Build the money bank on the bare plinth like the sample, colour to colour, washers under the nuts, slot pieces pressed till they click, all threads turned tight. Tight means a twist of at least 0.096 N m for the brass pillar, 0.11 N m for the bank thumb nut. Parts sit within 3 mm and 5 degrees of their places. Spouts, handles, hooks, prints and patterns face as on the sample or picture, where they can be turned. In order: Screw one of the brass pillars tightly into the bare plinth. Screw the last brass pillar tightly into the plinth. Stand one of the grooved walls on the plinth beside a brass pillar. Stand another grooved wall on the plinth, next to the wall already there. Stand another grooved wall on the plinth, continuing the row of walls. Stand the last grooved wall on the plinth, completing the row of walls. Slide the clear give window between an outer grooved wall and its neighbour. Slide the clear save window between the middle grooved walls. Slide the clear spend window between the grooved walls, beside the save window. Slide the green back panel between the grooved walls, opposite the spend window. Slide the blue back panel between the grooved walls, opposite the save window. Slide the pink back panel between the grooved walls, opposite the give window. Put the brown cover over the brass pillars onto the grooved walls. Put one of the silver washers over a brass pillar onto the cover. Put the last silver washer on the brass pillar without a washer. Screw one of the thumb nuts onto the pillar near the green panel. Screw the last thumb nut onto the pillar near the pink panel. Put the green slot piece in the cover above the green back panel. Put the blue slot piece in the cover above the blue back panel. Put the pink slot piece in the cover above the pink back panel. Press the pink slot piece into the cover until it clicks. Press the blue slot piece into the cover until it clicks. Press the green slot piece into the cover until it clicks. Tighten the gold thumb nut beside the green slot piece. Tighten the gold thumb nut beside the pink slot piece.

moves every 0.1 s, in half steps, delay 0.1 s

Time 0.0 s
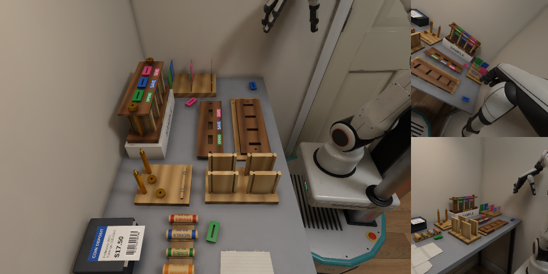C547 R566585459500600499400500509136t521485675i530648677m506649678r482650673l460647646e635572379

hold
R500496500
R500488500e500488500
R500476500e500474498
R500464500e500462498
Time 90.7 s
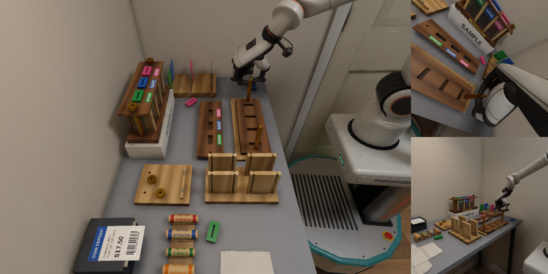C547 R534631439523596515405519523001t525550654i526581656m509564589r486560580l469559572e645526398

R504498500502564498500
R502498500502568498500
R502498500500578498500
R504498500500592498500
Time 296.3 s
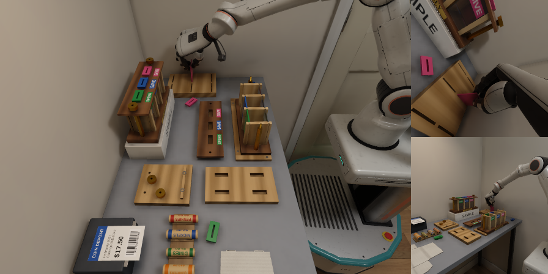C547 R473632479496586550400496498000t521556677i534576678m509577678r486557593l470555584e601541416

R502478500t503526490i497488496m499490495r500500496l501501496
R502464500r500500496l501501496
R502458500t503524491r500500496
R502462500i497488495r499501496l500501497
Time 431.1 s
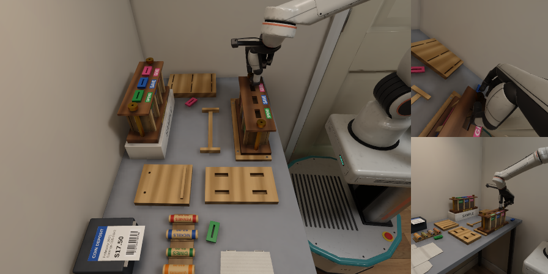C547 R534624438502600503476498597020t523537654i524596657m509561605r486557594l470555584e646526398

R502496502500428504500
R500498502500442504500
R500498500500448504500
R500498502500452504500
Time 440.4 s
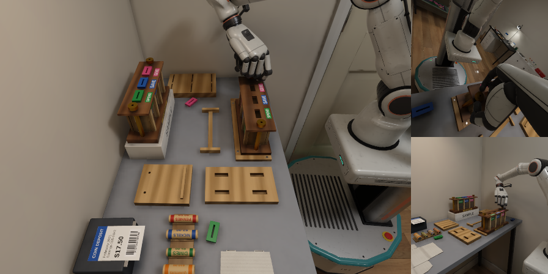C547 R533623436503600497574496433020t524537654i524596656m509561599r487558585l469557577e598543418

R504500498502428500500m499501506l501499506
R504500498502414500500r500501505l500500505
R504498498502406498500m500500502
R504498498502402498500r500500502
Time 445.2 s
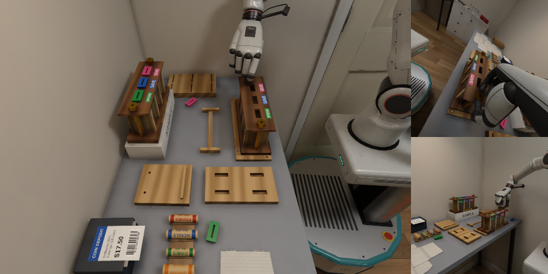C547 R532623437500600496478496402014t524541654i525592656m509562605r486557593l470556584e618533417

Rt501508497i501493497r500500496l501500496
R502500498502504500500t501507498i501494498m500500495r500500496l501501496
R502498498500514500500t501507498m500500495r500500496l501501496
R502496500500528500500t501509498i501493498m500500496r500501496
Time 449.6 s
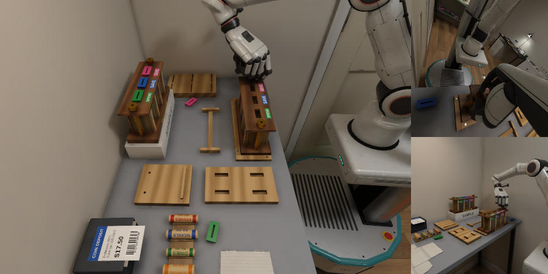C547 R533624436504600499572496430009t525545654i525587655m509564589r485561579l469560572e598543418

R502498500496524504500
hold
hold
R502498498498502502500t500509497i501492497
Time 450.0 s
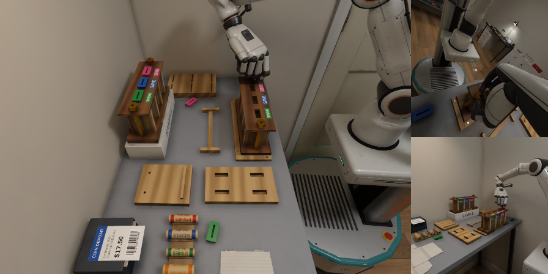C547 R533624436503600498564496423009t524545654i525587655m509564589r485561579l469560572e599542419

R502498498498504502500t500504499i501496499
Rt501500500i500501500
Rt501499500
Rt501499500i500502500
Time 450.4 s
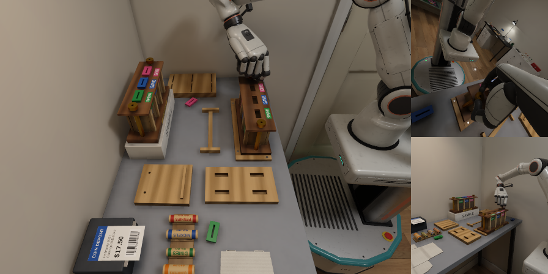C547 R533624436503600497563496422012t524543655i525589656m509564589r485561579l469560572e599542419

R500500500500498502500t500498500i500502500
R502500500500486502500t499497500i499504500
R502498498500470500500t499494500i499505500m500498507r500498506l501498505
R502498498500452500500t499496500i499505500m500499508r500498505l500498504
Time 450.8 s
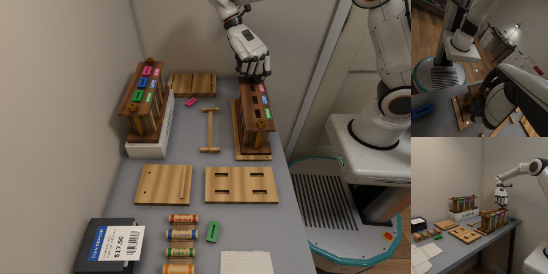C547 R533624436503600497571496430017t524539654i524593656m509563591r485561581l469559573e598543418

R502500496500436500500t500498500m500500508r500497509l501497507
R504500498500420500500m500500508r500500505l500500505
R504498498502408498500m500499507r500501505l500501504
R504498498502402498500m500499505r500500503l501500502
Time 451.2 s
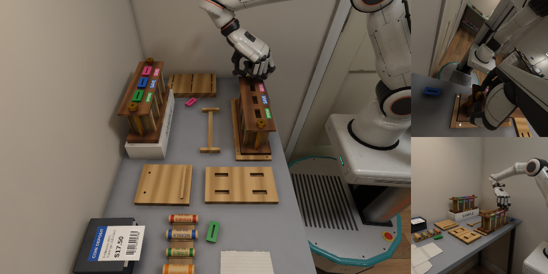C547 R533624436503600498598497481020t524537654i524596656m509562603r485559589l468558581e597542412

R504498498502402498500l501500502
R506498500502402498500r500499502l501499502
R504498502502402500500r500499502
R504498502502402500500m500500501
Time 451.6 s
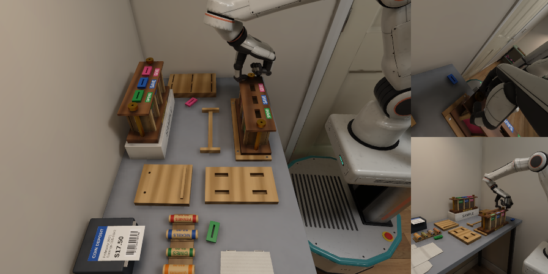C547 R534624437504600501585497553020t524537654i524596656m509562605r486558592l469557583e606535403

R504496502502402500500r500499501l501499501
R502496502502404502500
R502498502502402502500l501499501
R502498500502402502500
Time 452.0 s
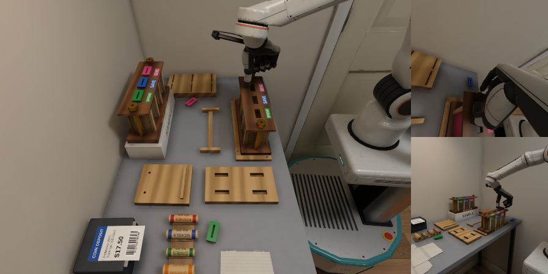C547 R534624437503600503526497596020t524537654i524596656m509562606r486557593l470555584e627528399

R502496502500402502500
R502496502500404502500
R502498502500406504500
R500498500500422504500
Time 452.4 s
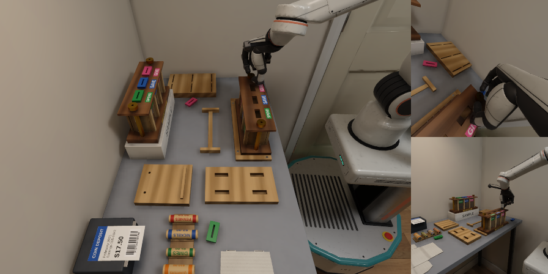C547 R534624438501600503455498589020t524537654i524596656m509562606r486557594l470555584e650526397

R500496500500440504500
R500496500500448504500
R500498502500452504500
R500498502500458504500
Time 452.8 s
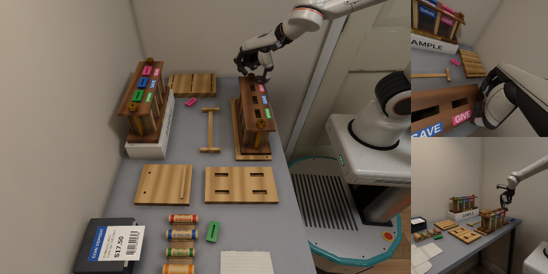C547 R533624438499600503422498562020t524537654i524596656m509562606r486557594l470555584e658527395

R500498502498462502500
R500496502498466502500
R498498502500466502500
R498498502500466502500
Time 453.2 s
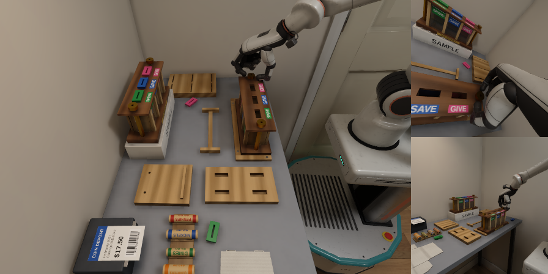C547 R533624438498600502408498538020t524537654i524596656m509562606r486557594l470555584e659527393

R500498502498466502500
R500498502498466502500
R498498502498466502500
R498498500498464502500
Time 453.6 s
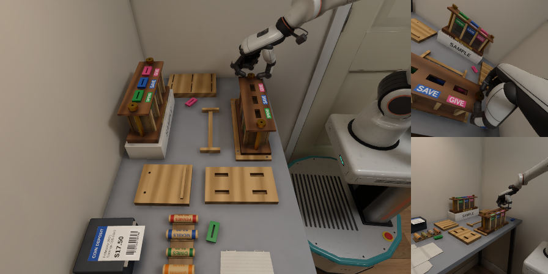C547 R533624438498600501401497512020t524537654i524596656m509562606r486557594l470555584e655526393

R498498500498464502500
R498498502498462500500
R500500502498454500500
R500500500498444500500
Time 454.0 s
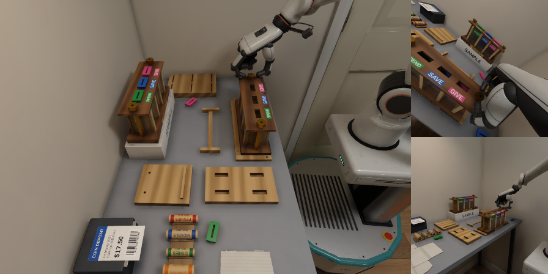C547 R533624438497600500402497481020t524537654i524596656m509562606r486557594l470555584e648526396

R498500500498440500500
R498500500498432500500
R498500500498420498500
R498500498498412498500
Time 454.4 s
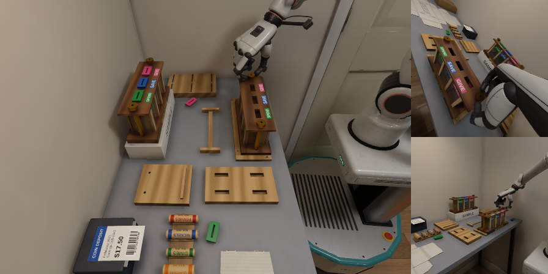C547 R532623437497600499425497434020t524537654i524596656m509562606r486557594l470555584e635527406

R500500498498406498500
R500500498498420496500
R500502498498442496500
R502502500498468496500
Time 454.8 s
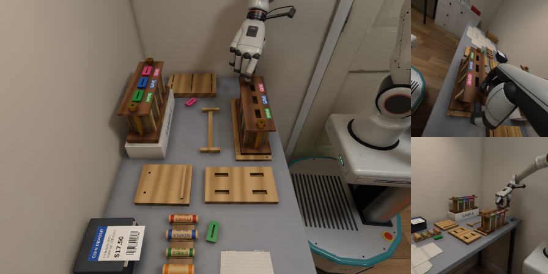C547 R532624437498600497475497403020t524537654i524596656m509562606r486557594l470555584e619532416

R502500500
hold
hold
hold
R502498500500502500500t501506500i501495500
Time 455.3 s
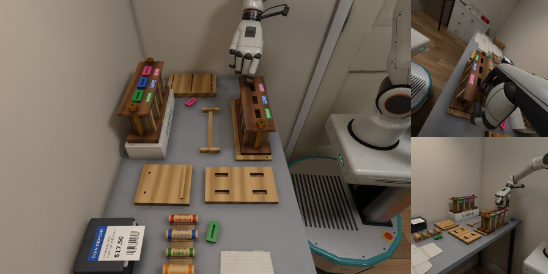C547 R532624437499600496480496402020t524537654i524596656m509562606r486557594l470555584e617533417

Rt500512500i501489501
R502500500500502500500t500501500i500500501
Rt500501499i500499499m500500498r500500498l500501498
R502500498t501505497i501496496m500499495r500500496l501500496
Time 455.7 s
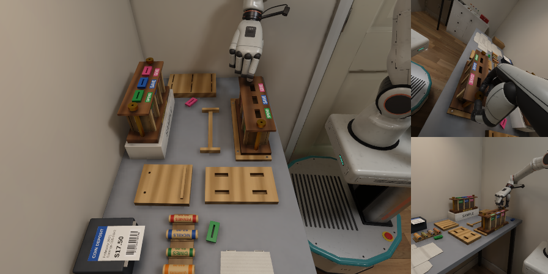C547 R532624437499600496478496402013t524542654i524592657m509562605r486557593l470555584e618533417

R502498498500502500500t502511496i502490495r500500496l501501496
R502498498500512500500t501509497i501492497m500500495r500500496l501501496
R502496498500524500500t501510497i501492498m500500495r500500496l501501496
R502496500500544500500m500500496r500501496
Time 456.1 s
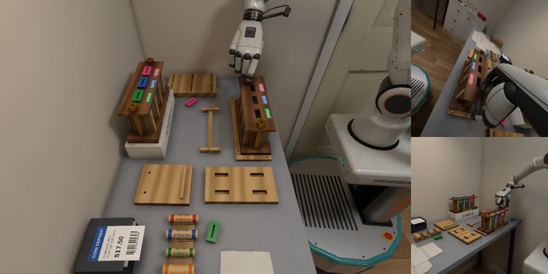C547 R532624437500600496470496405009t524545654i525588655m509561598r486557587l470557578e620532416

R502498500500564502500t501511496i501492497m500500496r500501496l500501497
R504498500502582502500m500500496r500501496l500501497
R504498500502590502500m500500496r500501496l500501497
R504498500502586502500m500501496l500501497
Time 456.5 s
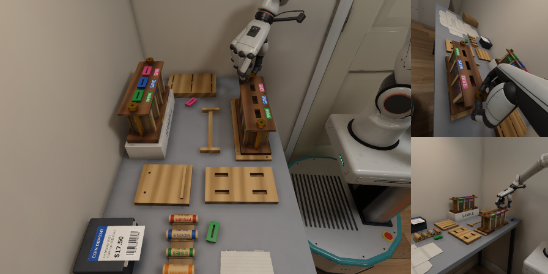C547 R532624438499600497423497436008t524545654i525588655m509561593r486558582l470558574e634527407

R504496498502578502500t502510496r499502498
R502498498504570502500
R502498498504558504500m500502498r499502498l500501499
R502496498502548502500
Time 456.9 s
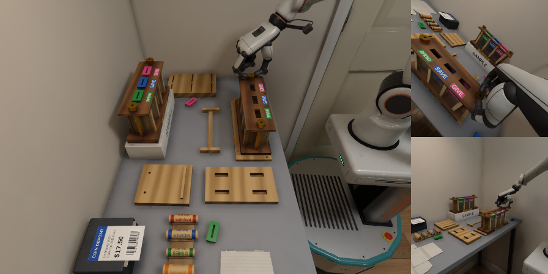C547 R533624438498600499401497484009t524545654i525588655m509563590r486560580l469559572e648526396

R502498498502542500500
R502498498502542500500
R502498498502542502500
R500498498502538500500
